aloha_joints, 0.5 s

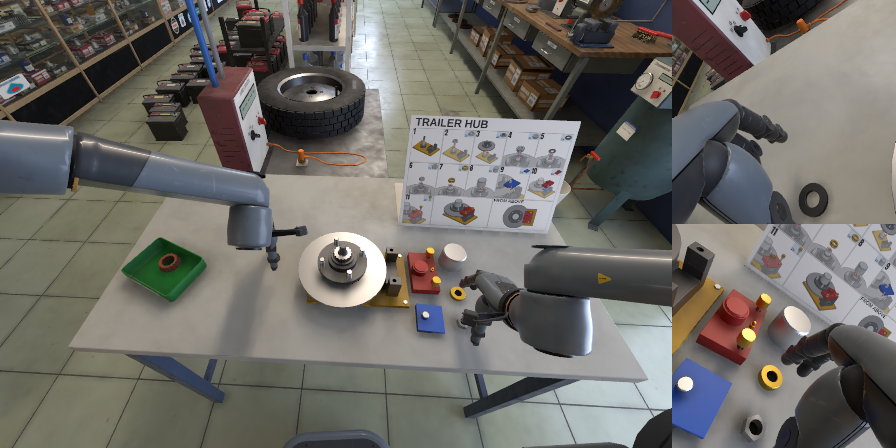R joints 112 105 -146 142 -153 49 -82, 362 -292 935, -1 2 -100, 97 -25 -1, 96, tips 17 -13 122, 29 106 123, 6 107 124, -13 40 67. L joints 95 54 -114 104 -129 54 -75, 552 146 918, 1 1 -100, -97 -26 -1, 68, tips 16 11 122, 29 -104 124, 6 -43 75, -13 -40 66. Torso joints 727. Head -2 49. Camera 128 -3 1479, 66 -2 -75, -4 -100 0
[1.664, 0.948, -1.989, 1.809, -2.252, 0.945, -1.306, 0.71, 0.016, 0.011, 0.122, 0.029, -0.104, 0.124, 0.006, -0.043, 0.075, -0.013, -0.040, 0.066, 1.952, 1.837, -2.549, 2.481, -2.674, 0.858, -1.435, 1.00, 0.017, -0.013, 0.122, 0.029, 0.106, 0.123, 0.006, 0.107, 0.124, -0.013, 0.040, 0.067, 0.727, -0.037, 0.851]

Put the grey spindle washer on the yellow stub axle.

[1.653, 0.941, -1.991, 1.802, -2.263, 0.942, -1.298, 0.53, 0.016, -0.002, 0.124, 0.028, -0.092, 0.125, 0.006, -0.043, 0.075, -0.013, -0.040, 0.067, 1.952, 1.837, -2.549, 2.481, -2.674, 0.858, -1.435, 1.00, 0.017, -0.012, 0.121, 0.029, 0.106, 0.124, 0.006, 0.107, 0.124, -0.013, 0.040, 0.066, 0.727, -0.037, 0.850]
